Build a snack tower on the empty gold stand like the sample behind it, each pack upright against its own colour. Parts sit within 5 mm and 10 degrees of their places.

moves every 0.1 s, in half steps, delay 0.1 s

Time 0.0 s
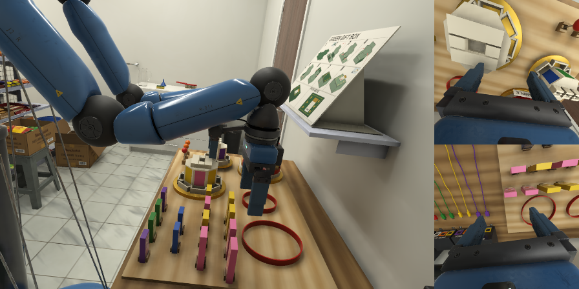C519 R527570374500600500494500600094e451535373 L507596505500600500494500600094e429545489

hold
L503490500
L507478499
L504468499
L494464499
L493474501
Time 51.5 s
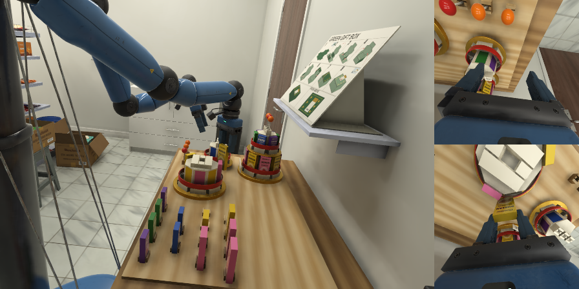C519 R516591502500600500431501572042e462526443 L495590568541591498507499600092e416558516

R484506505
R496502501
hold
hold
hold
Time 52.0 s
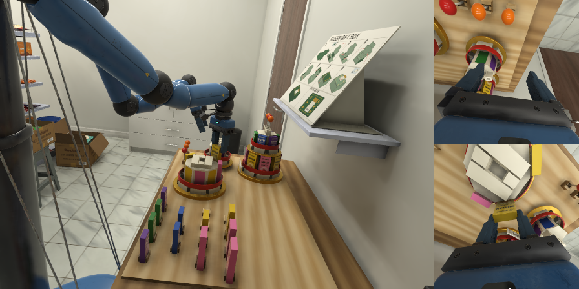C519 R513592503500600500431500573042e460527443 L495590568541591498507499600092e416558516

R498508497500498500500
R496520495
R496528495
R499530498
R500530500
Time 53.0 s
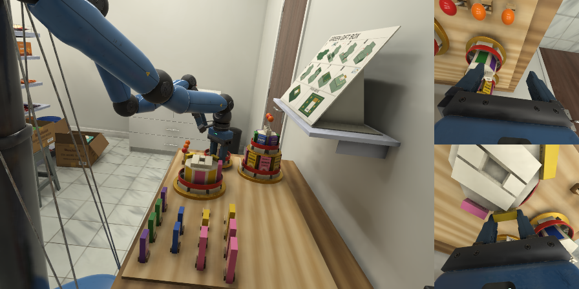C519 R513603502501600500431500572042e461526444 L495590568541591498507499600092e416558516

hold
hold
R499500498500500500508
hold
hold
hold
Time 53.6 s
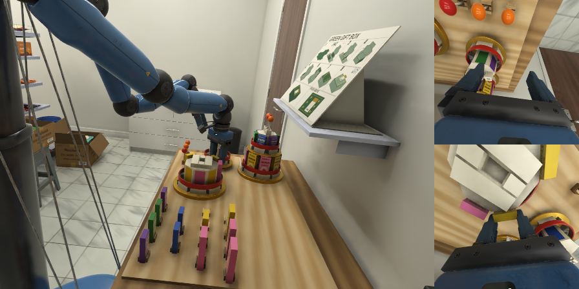C519 R513603502501600500431500572042e461526444 L495590568541591498507499600092e416558516

hold
R500498500
R500490500
R500476500
R499460498
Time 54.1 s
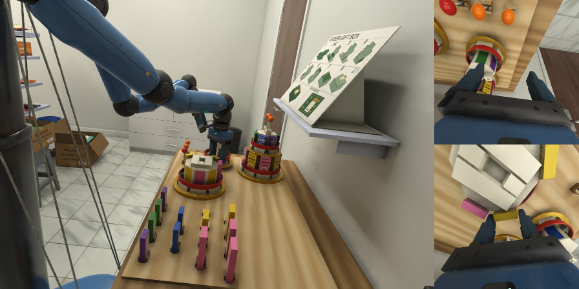C519 R513601502501600500431500572050e460527443 L495590568541591498507499600092e416558516

R499444496500502500500
R498450484498508501500
R499468470500516500500
R504488451500524500500
R511498430500530500500
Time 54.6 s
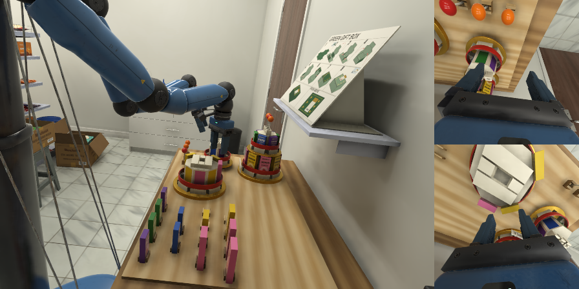C519 R513591496501600500439500580050e458535437 L495590568541591498507500600092e416558516

R515504413500534500500
R518508401498536501500
R519508395498534501500
R519508395500530500500
R519510395500528500500
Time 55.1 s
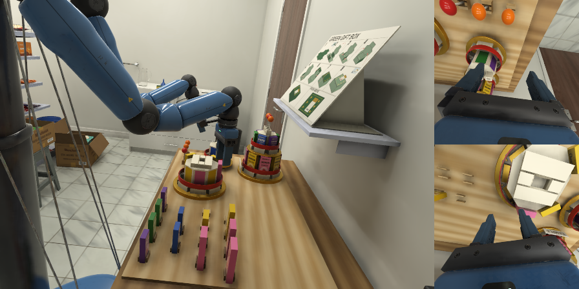C519 R518593469501600500467500595050e455546421 L495590568541591498507499600092e416558516

R519510395498526501500
R519508395498526501500
R519508395500524500500
R519510395500522500500
R519510395500522500500
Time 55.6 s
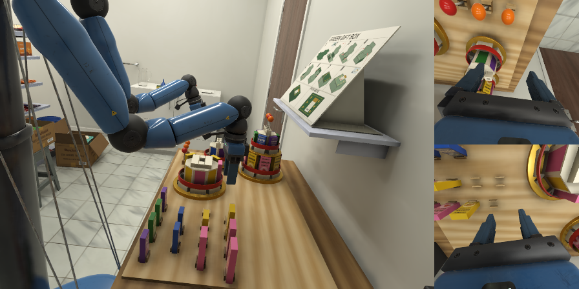C519 R522595443500600501489499599050e452552409 L495590568541591498507499600092e416558516

R518508398497518500500
R519508403497512500500
R515506419500508500500
R509504444
R505502471
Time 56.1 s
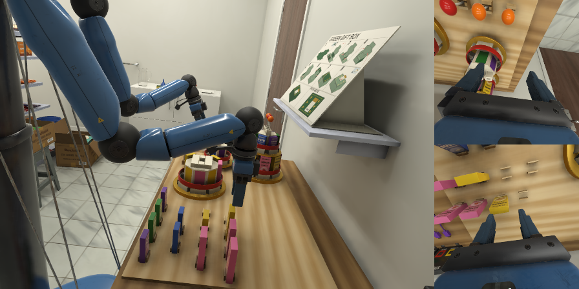C519 R527597417500600501502499600050e451554399 L495590568541591498507499600092e416558516

R503500490
hold
hold
hold
hold
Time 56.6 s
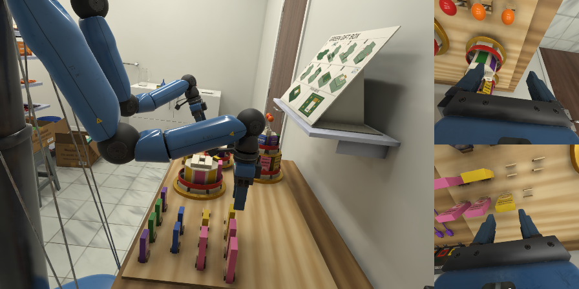C519 R527597415500600500502500600050e451555397 L495590568541591498507499600092e416558516

R499508498
R500520500
R500532500
R500538500499500498497
R499532498
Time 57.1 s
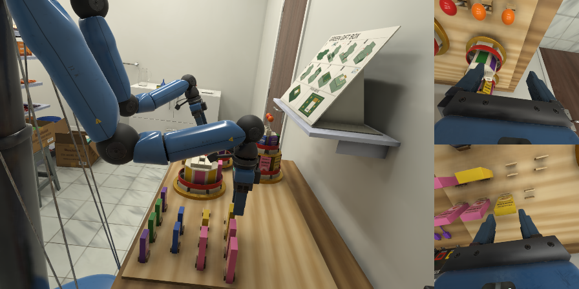C519 R527604415500600500502500600050e450555397 L495590568541591498507499600092e416558516

R498522501
R500510500
hold
R500498500500500500497
hold
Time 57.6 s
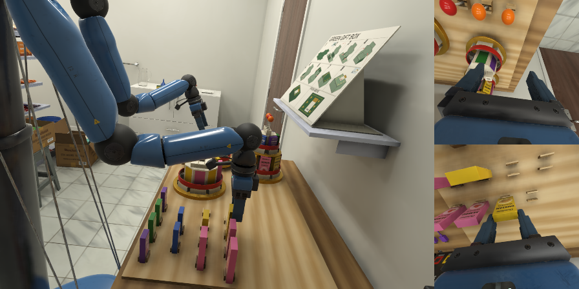C519 R527607415501600500502500600044e449555397 L495590568541591498507499600092e416558516

R500500500500500500497
hold
R500500500500502500497
hold
R500500500500500500500
hold
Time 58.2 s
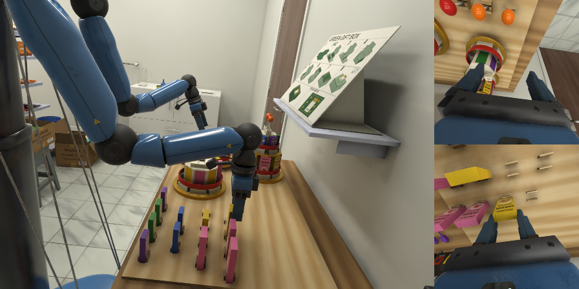C519 R527607415500600500503500600042e449555397 L495590568541591498507499600092e416558516

R500500500500500500497
R500498500
R500486500
R498472501
R497458510500504500500
R493450521500508500500
R490458536500518500500
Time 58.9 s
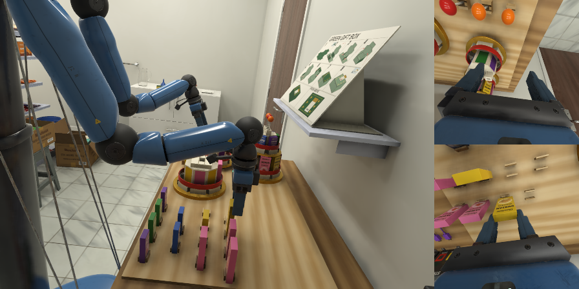C519 R527600416501600500505500600042e450555398 L495590568541591498507499600092e416558516

R486470550500528500500
R483478559500534500500
R483484565501536502500
R482486573501536502500
R480486577500534500500
